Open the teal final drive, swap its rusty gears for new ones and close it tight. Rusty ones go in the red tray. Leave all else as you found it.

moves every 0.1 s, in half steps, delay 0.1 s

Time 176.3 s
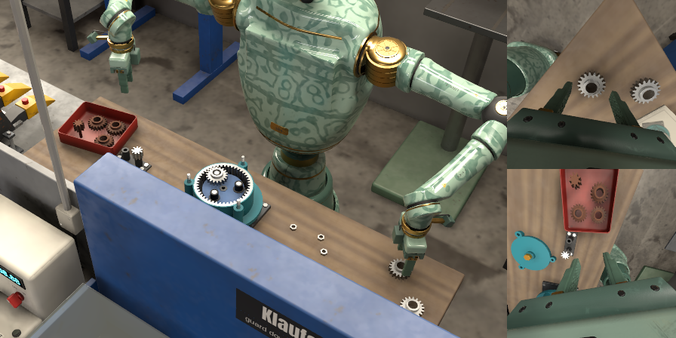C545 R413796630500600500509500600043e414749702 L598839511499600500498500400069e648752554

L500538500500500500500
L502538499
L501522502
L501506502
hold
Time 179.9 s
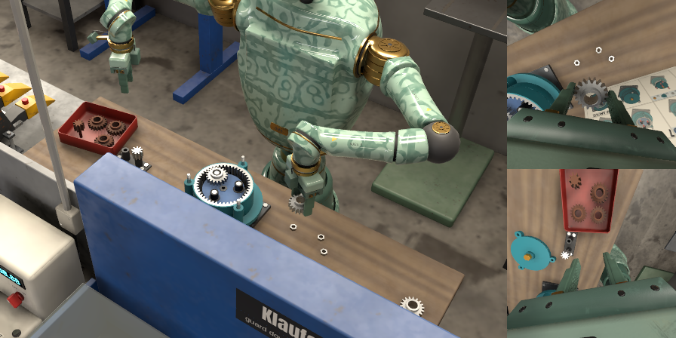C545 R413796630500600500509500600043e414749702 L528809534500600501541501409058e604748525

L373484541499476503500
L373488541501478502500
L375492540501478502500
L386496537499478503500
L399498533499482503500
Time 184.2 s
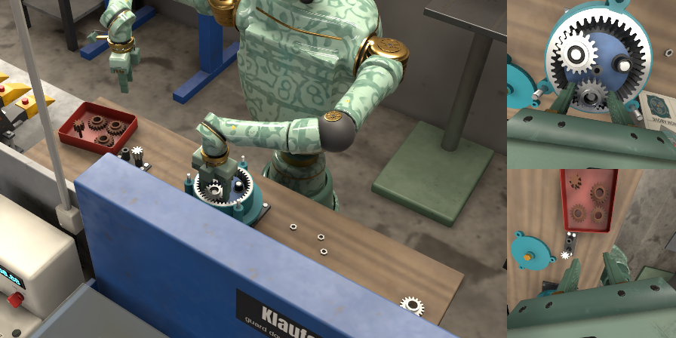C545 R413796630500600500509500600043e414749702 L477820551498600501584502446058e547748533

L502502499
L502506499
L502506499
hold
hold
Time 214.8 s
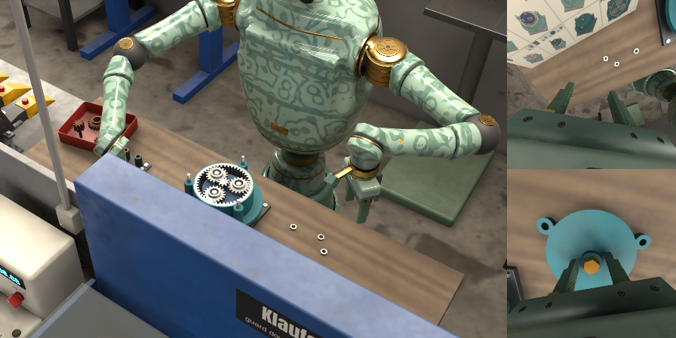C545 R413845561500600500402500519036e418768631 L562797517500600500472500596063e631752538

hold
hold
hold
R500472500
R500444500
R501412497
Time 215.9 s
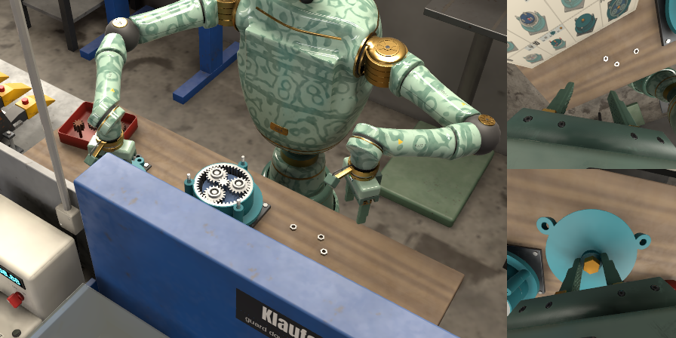C545 R413818562500600500402500519035e414754633 L562797517500600500472500596063e631752538

R540422502
R564440503
R589460504
R608472503
R623480505
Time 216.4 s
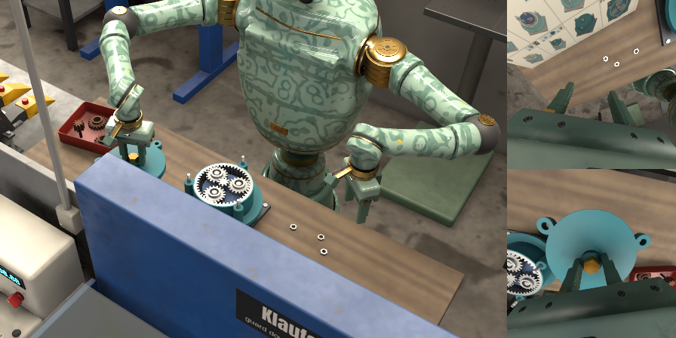C545 R429804562500600500402500520035e414746633 L562797517500600500472500596063e631752538

R631484507
R634486507
R634488507
R633488505e543514438
R624488507e545514441
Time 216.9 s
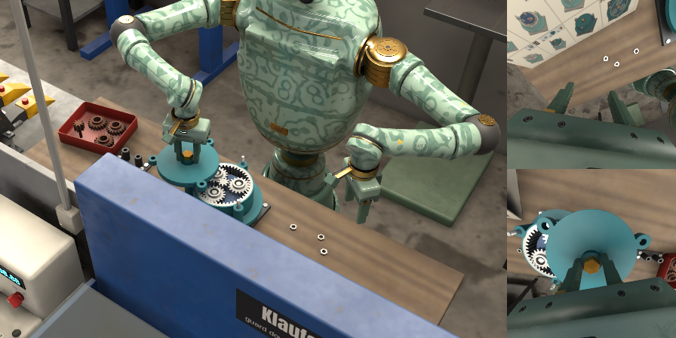C545 R464803563500600500402500520035e420747623 L562797517500600500472500596063e631752538

R597488505e542506451
R567490504e533500464
R535492503e518498481
Re505496497
hold
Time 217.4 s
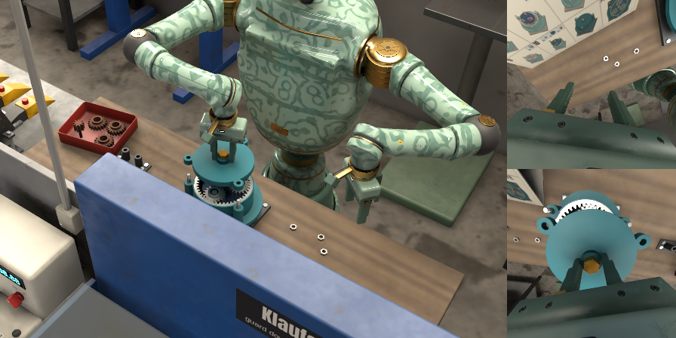C545 R484802564500600500402500519035e429749612 L562797517500600500472500596063e631752538

hold
R502500484
R502506470
R502508470
R503506479500500500500
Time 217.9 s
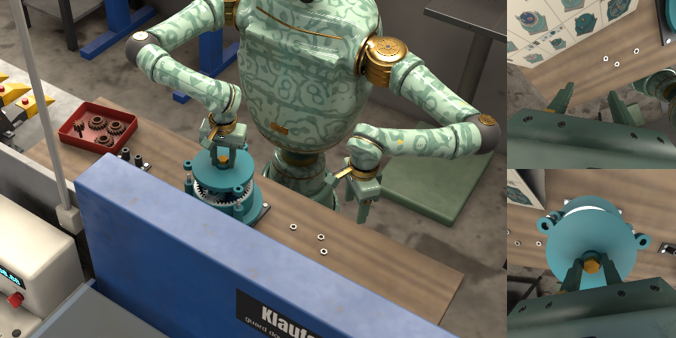C545 R484804560500600500402500519035e431750610 L562797516500600500472500596063e631752538

R501504490
R502504499
R501506502
R501506502
R501500502
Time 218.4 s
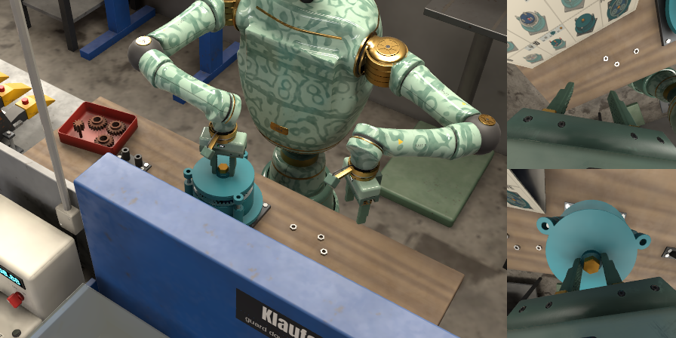C545 R484808558500600500402500519035e433752609 L562797517500600500472500596063e631752538

hold
hold
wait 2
R501506502
R501520502
R501520502
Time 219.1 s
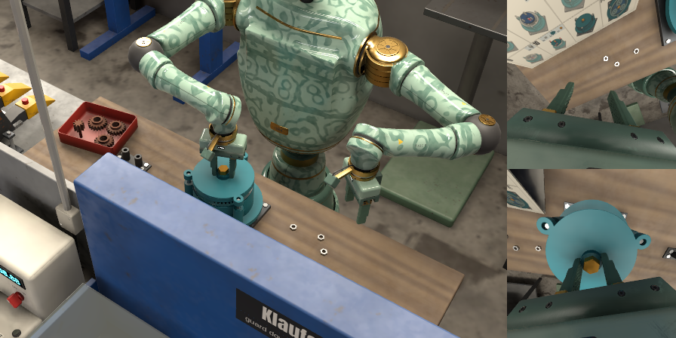C545 R484810558500600500402500519035e433754609 L562797517500600500472500596063e631752538

R500510500
R501500502
R499498503
hold
hold
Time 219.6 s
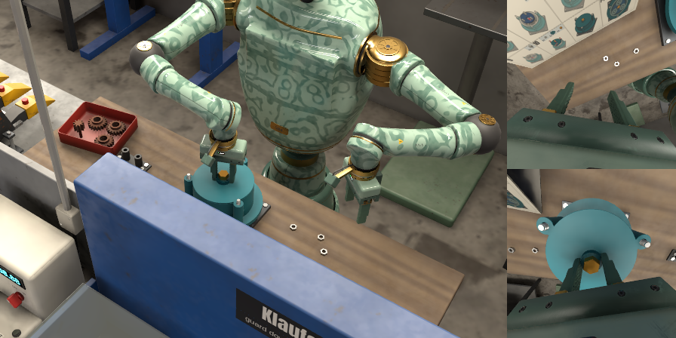C545 R484814558500600500402500519035e433756609 L562797517500600500472500596063e631752538

R501492502
hold
hold
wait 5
R501492502500500500513
R501502502
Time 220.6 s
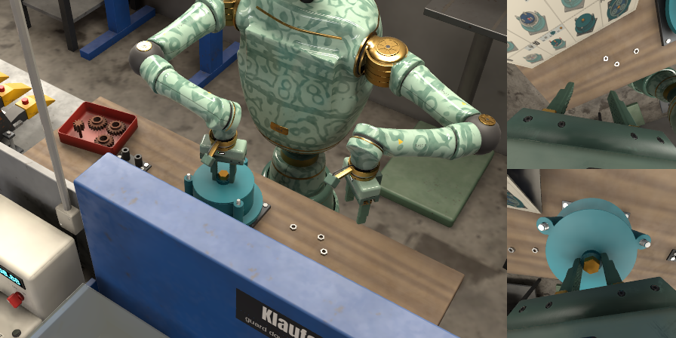C545 R484814558500600500402500519035e433756609 L562797517500600500472500596063e631752538

R499508503
R498508501501500502500
hold
hold
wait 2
R498480501 L489514509501478502497
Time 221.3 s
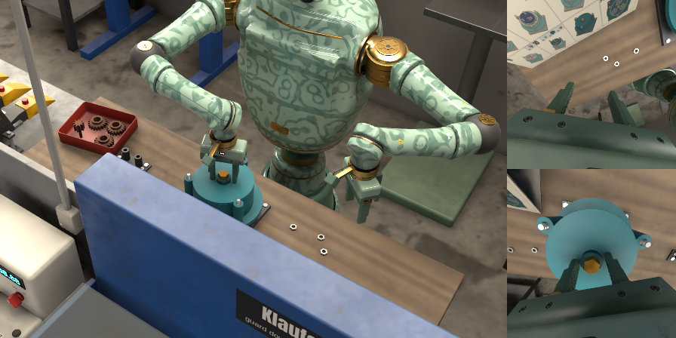C545 R484814558500600500402500519048e433756609 L562797517500600500472500596063e631752538

R498456501 L476530521502450503500
R493450504500500500500 L464546533501424502493
R485458510 L457558540500406500489
R472470516 L452566546500396500500
R458482523 L450566548500390500494
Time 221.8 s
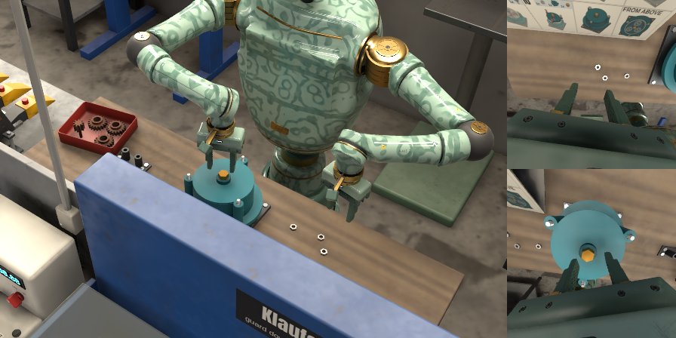C545 R482804559500600500402500519048e431750610 L553808524499600501421498561049e627755535

R433488537 L452566546500390500500
R411490550 L452566546500390500494
R393490559 L450566548500390500500
R383490563 L450566545499390498495
R380488565 L452566544500394500500
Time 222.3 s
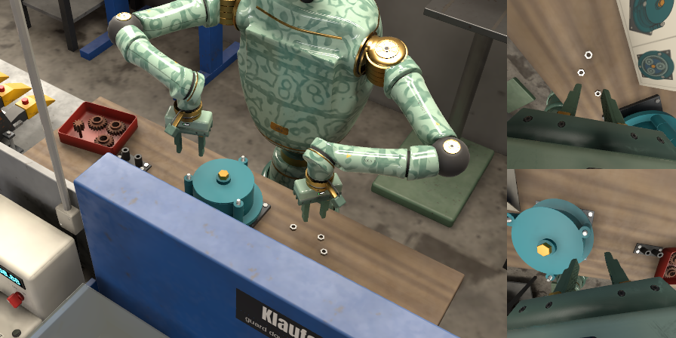C545 R459801571500600500402500519048e418747626 L540827537499600501407499462032e614763530

R380488565 L455560541500400500497
R380488565 L467548534500420500500
R380490565 L477532523500444500500
R383490563 L487516513500470500500
R390490558500500500500
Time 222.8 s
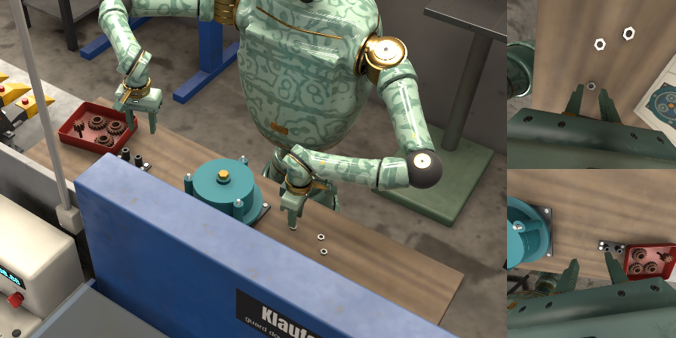C545 R426798589500600500402500519048e407744656 L530841546499600501457501410029e600771528

R411490547
R438494534
R468496517
hold
hold
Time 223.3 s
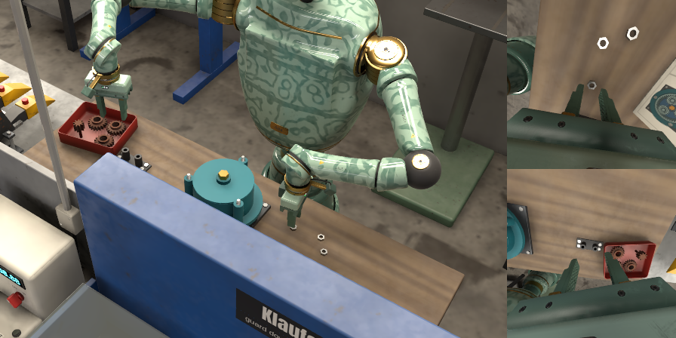C545 R409797598501600500402501519048e406743670 L530841547499600501458501409029e600772528

hold
hold
L500500500498518501500
L500500500499534503497
L500498500501542502500
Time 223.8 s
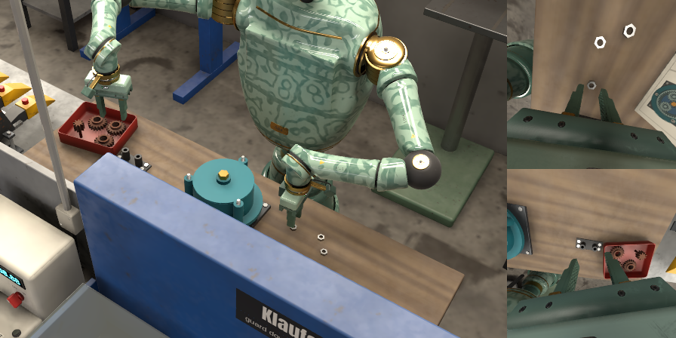C545 R409797598500600500402500519048e406743670 L530841547499600500450500414029e600772528

L500498500500544500500
L500502500500534500500
L501506502500522500500
L501512502500512500500
L500518500
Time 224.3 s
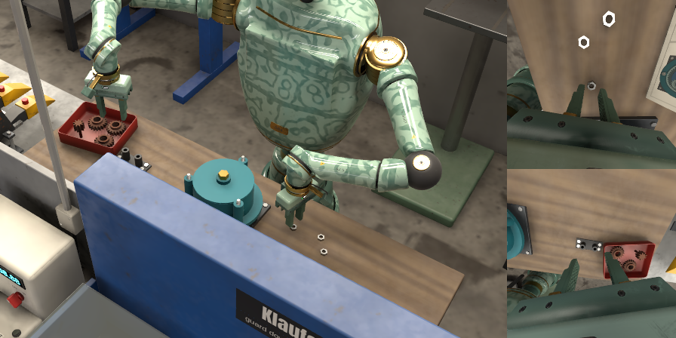C545 R409797598500600500402500519048e406743670 L530842547498600501426499433026e600773528

L500526500
L500532500
L501520502
L501506502
hold
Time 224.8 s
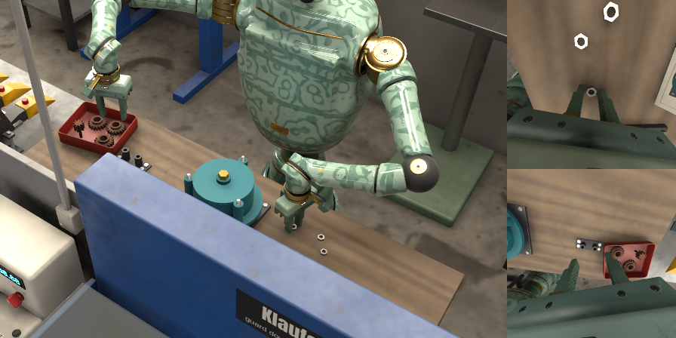C545 R409797598500600500402500519048e406743670 L530848547498600501425500433026e600776529

hold
L500498500500500500474
hold
hold
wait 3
L501472502
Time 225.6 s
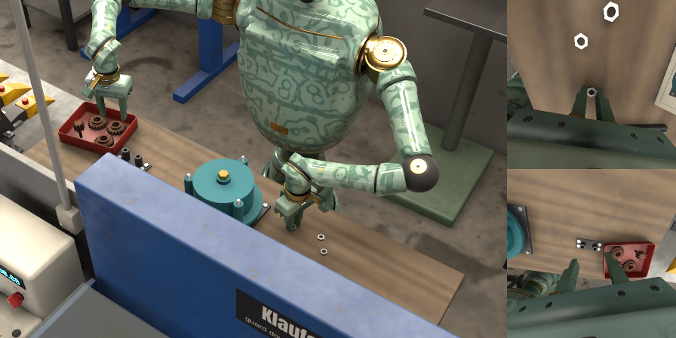C545 R409797598500600500402500519048e406743670 L530848547498600501425500433016e600776529

L501442502
L500424500
L500416500
L500410500
L498410501500498500500
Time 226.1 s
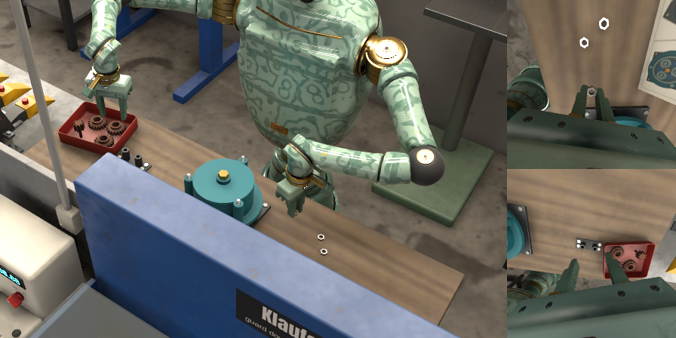C545 R409797598500600500402500519048e406743670 L530830546498600501426499433016e601767527

L491408504500488500500
L476412507500474500500
L452434510501450497500
L430460513502426499500
L412476515500408500500
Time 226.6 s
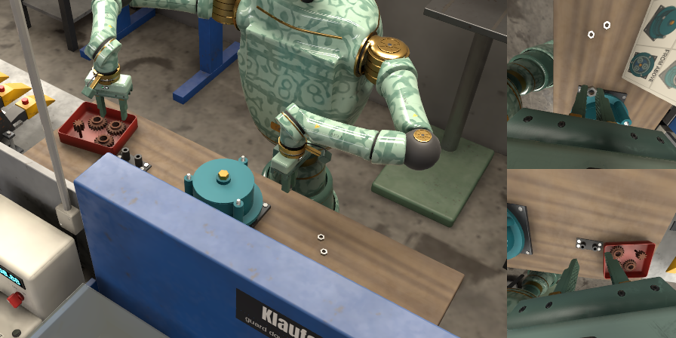C545 R409797598500600500402500519048e406743670 L522809548499600501448500415016e594752524

L404482518500396500500
L402484519501390502500
L402486519499390503500
L401490520499392503500
L400492519499392503500
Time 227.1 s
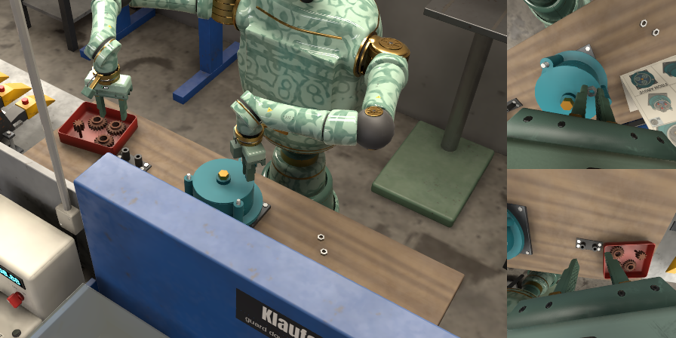C545 R409797598500600500402500519048e406743670 L496805553500600501543501410016e566739526

L400494519501390502500
L400496519501390502500
L402498519498394501500
L408498517498400501500
L428498514499420503500
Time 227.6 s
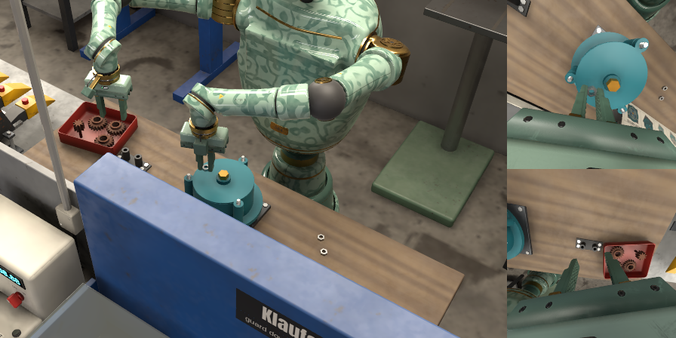C545 R409797598500600500402500519048e406743670 L469804558500600501599500489016e540731540

L451498509499446503500
L476500504499472503500
L494500502
hold
hold
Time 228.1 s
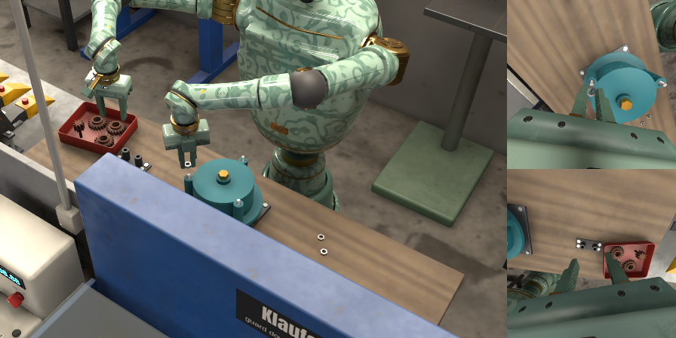C545 R409797598500600500402500519048e406743670 L460803560499600501597501524016e530730549

L502522499
L502542499
L502542499
L502530499
L503514501
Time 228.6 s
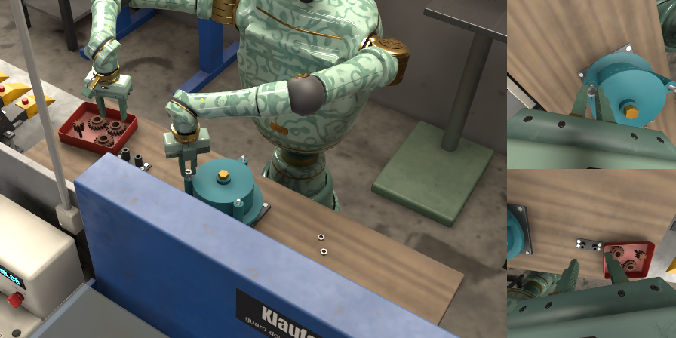C545 R409797598500600500402500519048e406743670 L460811560499600501597501523016e530734549

L501502502
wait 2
L500502500
L500502500500506500500
L500504500500544500500
R500500500 L500504500500584500500
